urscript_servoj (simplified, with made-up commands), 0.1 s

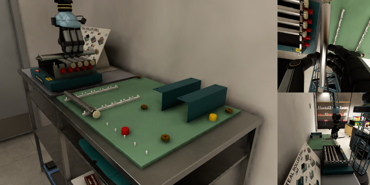R joints 22 58 11 131 57 -13 31, 462 -85 207, -3 -2 -100, -23 -97 3, 20, tips 0 -22 175, 30 21 178, 0 21 177, -30 21 177. Torso joints 971. Base. Camera -227 -853 384, 81 47 -36, 50 -86 0
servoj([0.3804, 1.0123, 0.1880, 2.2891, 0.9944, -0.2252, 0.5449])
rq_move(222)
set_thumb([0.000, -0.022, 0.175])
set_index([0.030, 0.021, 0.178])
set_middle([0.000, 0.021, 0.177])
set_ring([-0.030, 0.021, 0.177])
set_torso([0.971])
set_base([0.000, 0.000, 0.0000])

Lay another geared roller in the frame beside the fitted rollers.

servoj([0.5050, 1.0659, 0.4024, 2.3181, 0.9940, -0.4586, 0.8347])
rq_move(247)
set_thumb([0.000, -0.006, 0.168])
set_index([0.030, 0.011, 0.175])
set_middle([0.000, 0.012, 0.175])
set_ring([-0.030, 0.012, 0.174])
set_base([0.000, 0.000, 0.0001])
